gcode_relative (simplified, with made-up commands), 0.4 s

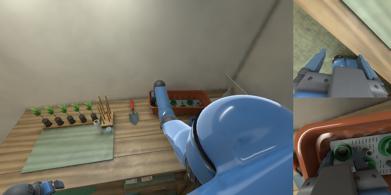R 618 -575 55, 22 -16 -96, -58 -81 0, 55. L 466 219 77, 26 0 -97, 0 -100 0, 94. Base. Camera 95 -52 793, 57 -46 -68, -62 -78 0

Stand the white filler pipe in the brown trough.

T1 G91 G1 X-5.8 Y3.5 Z23.5 A0.0 B0.0 C0.0 S58.4
